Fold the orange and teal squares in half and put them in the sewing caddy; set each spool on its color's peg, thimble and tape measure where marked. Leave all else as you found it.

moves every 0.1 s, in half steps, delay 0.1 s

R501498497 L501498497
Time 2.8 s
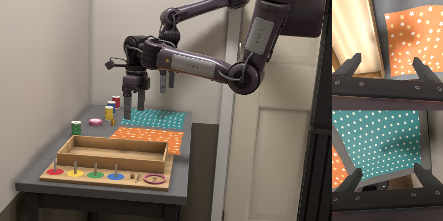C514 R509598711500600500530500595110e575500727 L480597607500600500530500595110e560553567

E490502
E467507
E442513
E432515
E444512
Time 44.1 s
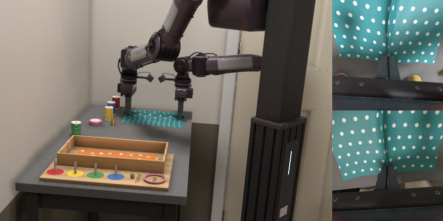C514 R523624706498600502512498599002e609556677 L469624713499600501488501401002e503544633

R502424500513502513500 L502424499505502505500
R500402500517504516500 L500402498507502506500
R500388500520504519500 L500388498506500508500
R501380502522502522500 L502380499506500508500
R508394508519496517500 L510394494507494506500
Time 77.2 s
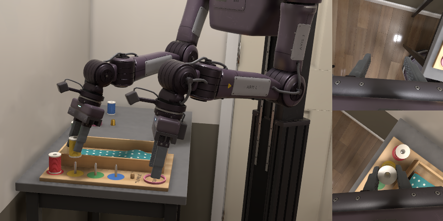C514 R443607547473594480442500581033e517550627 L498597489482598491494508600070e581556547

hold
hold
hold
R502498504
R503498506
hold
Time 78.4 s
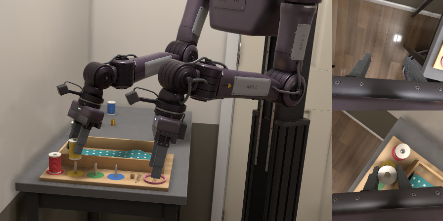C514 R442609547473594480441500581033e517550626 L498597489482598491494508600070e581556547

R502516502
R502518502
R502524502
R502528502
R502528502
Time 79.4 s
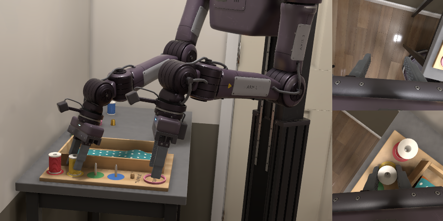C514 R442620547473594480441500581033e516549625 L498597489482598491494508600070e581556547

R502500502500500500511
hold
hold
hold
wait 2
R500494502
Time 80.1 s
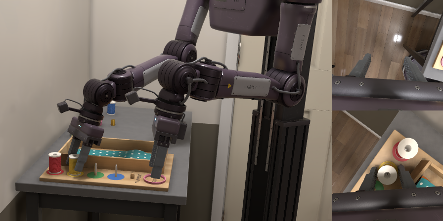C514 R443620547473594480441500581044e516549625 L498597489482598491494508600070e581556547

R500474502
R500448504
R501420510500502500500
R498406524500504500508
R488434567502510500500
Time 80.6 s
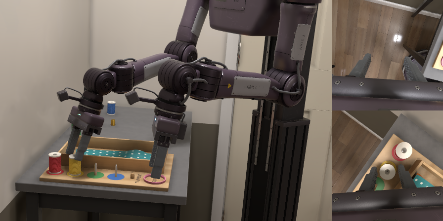C514 R442610548473594480442500581044e517550627 L498597489482598491494508600070e581556547

R480476610502518498500
R476498631502522496500
R478502633502522496500
R478502631504522496500
R478500629504522496500
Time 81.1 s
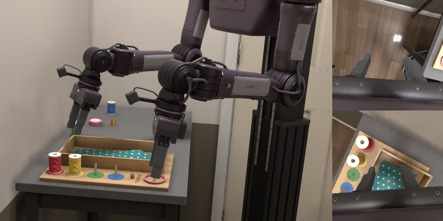C514 R437602575472595485455500589052e523554641 L498597490482598491494508600070e581556547

R478498629502522496500
R480500630502520496500
R480500628502520496500
R478502629502522496500
R481514618502520498500
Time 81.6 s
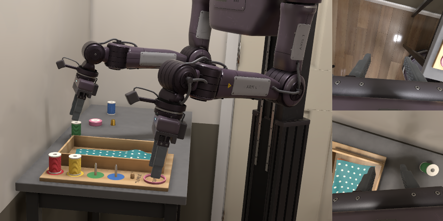C514 R431602610474596492474501597052e530556646 L498597490482598491494508600070e581556547

R485526602502518498500
R489528573502514498500
R492522547502508498500
R498512524
hold
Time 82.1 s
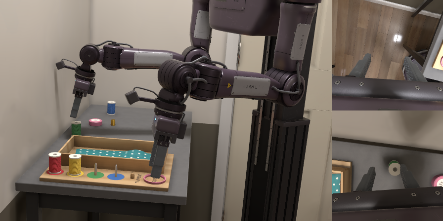C514 R427608635476597497488500599052e530556646 L498597490482598491494508599070e581556547

hold
hold
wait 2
R502498498
hold
hold
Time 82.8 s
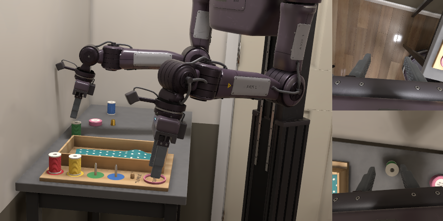C514 R427608635476597497488500599052e530556646 L498597490482598491494508599070e581556547

hold
R505506506500496500500
R507516511500492500500
R507530515500490500500
R505538514500492502500
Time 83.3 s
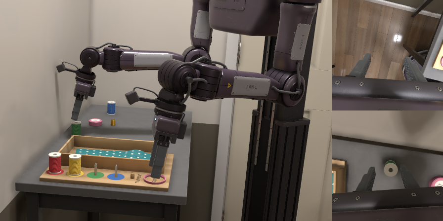C514 R427611637476597496484500599052e531556646 L498597490482598491494508599070e581556547

R505542508
R504542502500498500500
R502536500
R500526500
R502514500
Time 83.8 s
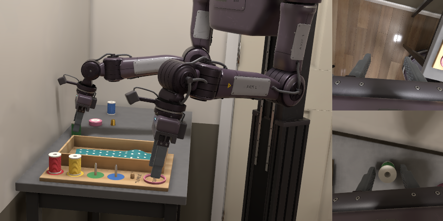C514 R428622638476597496481500598052e531556645 L498597490482598491494508599070e581556547

hold
hold
R502498500500500500473
hold
hold
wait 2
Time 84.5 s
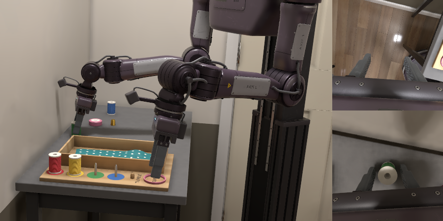C514 R428623638476597496481500598052e531556645 L498597490482598491494508599070e581556547

hold
hold
hold
R502498502500500500493
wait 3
R502476498
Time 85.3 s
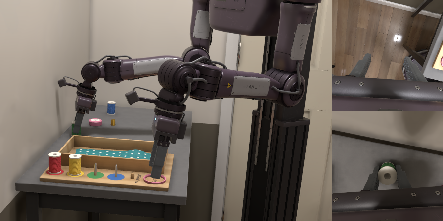C514 R428623638476597496481500598032e531556645 L498597490482598491494508599070e581556547

R503450492
R511430469498496500500
R523426440500490500500
R532448409500484500500
R538476388500480500500
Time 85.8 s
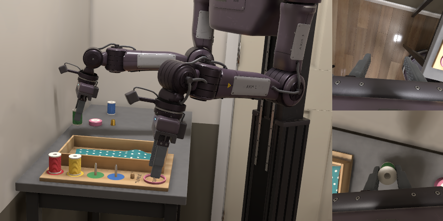C514 R431608629476597494476500597032e533556645 L498597490482598491494508599070e581556547

R541492380500480500500
R541498378500480500500
R539498378498480500500
R539498378498480500500
R541498380500480500500
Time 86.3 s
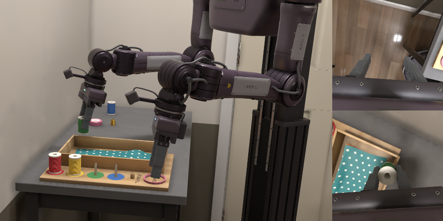C514 R441607595477597490458500591032e533556647 L498597490482598491494508599070e581556547

R541498380500480500500
R541498378498480500500
R541498378498478500500
R538498386498480500500
R535498400498484500500
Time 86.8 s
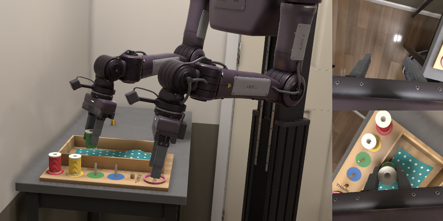C514 R452607561480597486441499581032e524554639 L498597489482598491494508599070e581556547

R527496425498488500500
R518496452500492500500
R510498477500494498500
hold
R500498504498500500500
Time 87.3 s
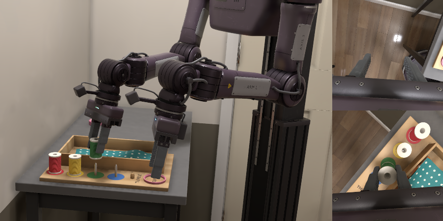C514 R457607546482597484434500575032e520552629 L498597489482598491494508600070e581556547

R500498504
R500500504
R500508504
R500518504
R500520504
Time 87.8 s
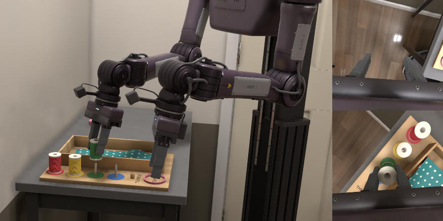C514 R457608547481597484434500576032e521552629 L498597489482598491494508600070e581556547

R500516504
R502516502
R502518502
R500524502
R500530502
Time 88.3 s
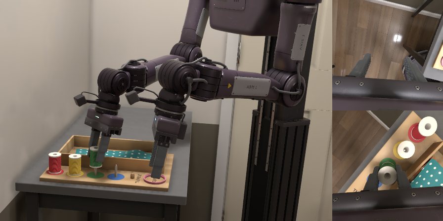C514 R457614547481597484434500576032e521552629 L498597489482598491494508600070e581556547

R502528502
R502522502
R500512502
hold
R502500504
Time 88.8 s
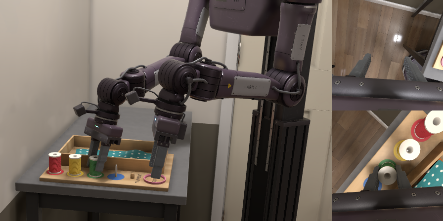C514 R457620546481597483434500575032e521551628 L498597489482598491494508600070e581556547

hold
hold
hold
R502500502500500500512
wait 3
R500498502
hold
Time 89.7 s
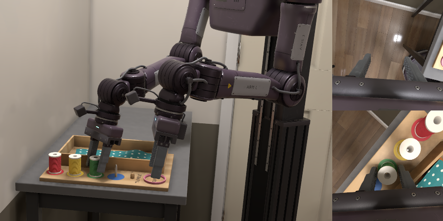C514 R457621547481597484434500575044e521551628 L498597489482598491494508600070e581556547

R500484502
R500464502
R501436506
R501410510500502500500
R501420510
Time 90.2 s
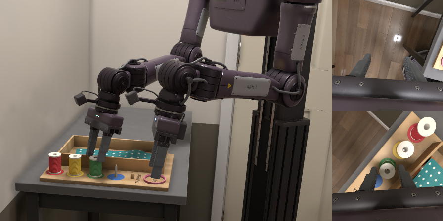C514 R457610547481597483435500576044e521552629 L498597489482598491494508600070e581556547

R501460506e487498507
Re483498508
hold
Re484496503
Re478494506
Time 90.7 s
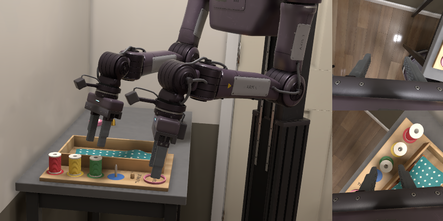C514 R457603548481597484435500576044e519552632 L498597489482598491494508600070e581556547

R501498510500500500508
R499496550500508500500e507508531
R495494599498516500500e530518564
R492498627498520502500
R492498631498520502500
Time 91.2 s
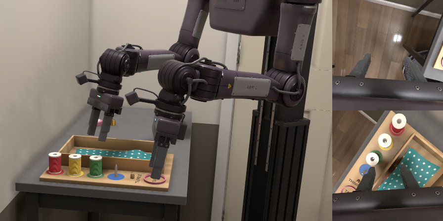C514 R456602562479597485441500581052e519554641 L498597489482598491494508600070e581556547

R494498629498520500500
R493500625500522500500
R492502625500522502500
R491500625500520502500
R494500627500520502500
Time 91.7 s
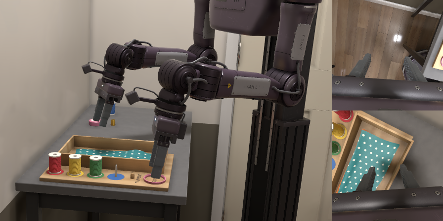C514 R454602597475596488459501591052e537555657 L498597489482598491494508600070e581556547

R493500625500520502500
R493498625500522502500
R491498625500522504500
R492500627500520504500
R494500627500520502500e510500461
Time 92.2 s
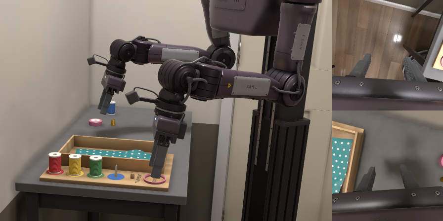C514 R451602632471595493477500597052e553553656 L498597490482598491494508600070e581556546

R494498627500522502500
R492498629502522502500
R492498627502522502500
R494498627500522502500
R494498629500520502500
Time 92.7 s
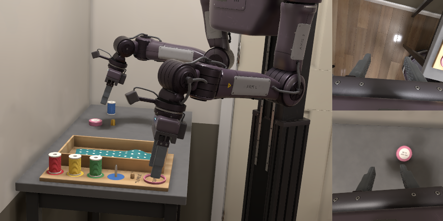C514 R449602667469595499497500600052e550554643 L498597490482598491494508599070e581556546

R494498629502520502500
R494498631502522502500
R496500627500522502500
R495510617502520502500
R495524603502518502500
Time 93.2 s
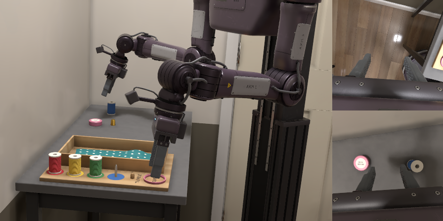C514 R447603701467594504516501599052e533556645 L498597490482598491494508599070e581556547

R499526576502512502500
R500520548502508502500
R502510524
R503502506
hold
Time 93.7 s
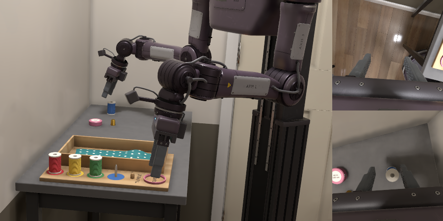C514 R446608716467594508524500597052e531555657 L498597490482598491494508599070e581556547

hold
R516514505500504500500
R529530509500508500500
R525544508500508500500
R512550503
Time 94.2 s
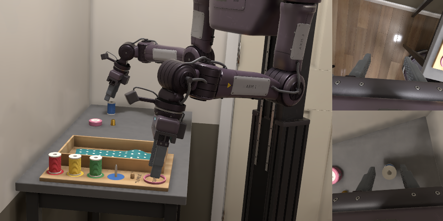C514 R450613718467594510528500596052e534555658 L497597490482598491494508599070e581556546

R506548501
R502540500
R502522500
hold
hold
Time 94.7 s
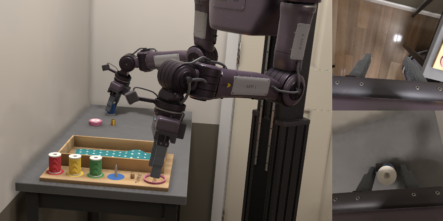C514 R450623718468594510529500596052e537554661 L497597490482598491494508599070e581556546

R502498498500500500473
hold
hold
hold
hold
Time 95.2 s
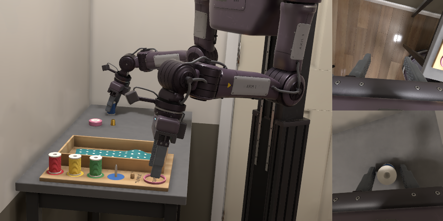C514 R450623718468594510529500596049e537554661 L497597490482598491494508599070e581556546

hold
hold
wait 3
R504472498
R503446490
R506428461500494500500
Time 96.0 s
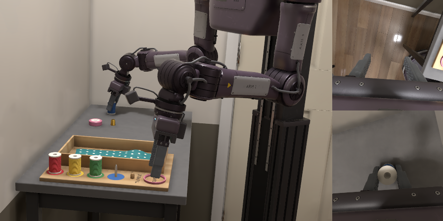C514 R450621718468594510529500596033e537555660 L497597490482598491494508599070e581556546

R510424429500488500500
R513448400500486500500
R515478376500482500500
R518494366500480500500
R518498368498480500500e577488491
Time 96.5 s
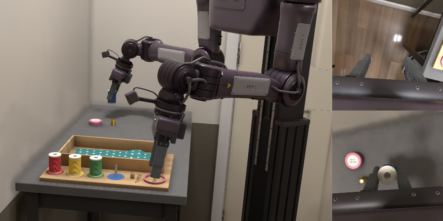C514 R453607697467594507518499598033e543555646 L497597490482598491494508599070e581556546

R518500368498478500500e576484519
R516502368498478500500
R516500368498480502500
R514500368498480502500
R516500366500480500500
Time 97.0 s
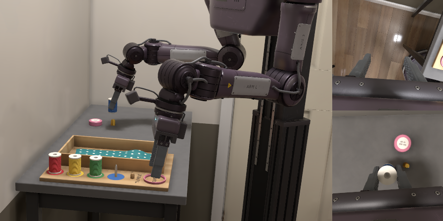C514 R457607660466594500499500600033e564550651 L498597490482598491494508599070e581556546

R518500366500480500500
R520500366498478500500
R518500366498478500500
R518500364498478500500
R520500366498480500500
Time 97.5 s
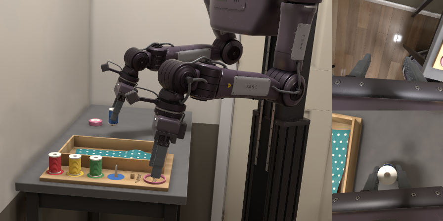C514 R461607624466594494480500598033e558548672 L498597490482598491494508599070e581556546

R520498366500480498500
R520498366500478498500
R520498366498478500500
R520498366498480500500
R520498366498480500500
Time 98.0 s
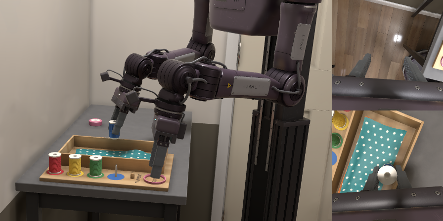C514 R466607587468594487462500592033e534553669 L498597490482598491494508599070e581556546

R520498368498480500500
R519496376500480500500
R516496388500482500500
R512498417498486500500
R511498445498490500500
